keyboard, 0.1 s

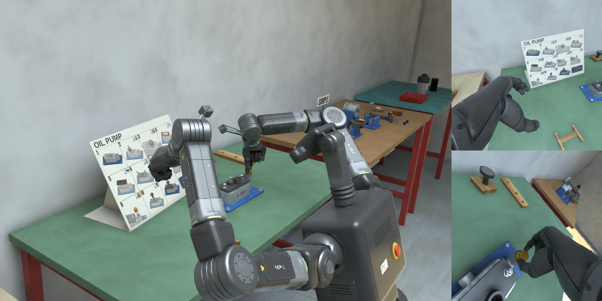R 119 623 1586, 0 100 0, 29 0 96, 13, tips 15 27 124, 16 64 125, 6 45 63, -10 43 56, -22 42 51. L -104 455 1078, 23 86 45, 90 -1 -44, 70, tips 15 -4 125, 24 -89 126, 6 -89 126, -10 -40 66, -22 -39 60. Base. Camera 714, 2 33 94, 100 -5 0

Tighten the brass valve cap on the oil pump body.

R> q11 z4 thumb -1 0 1
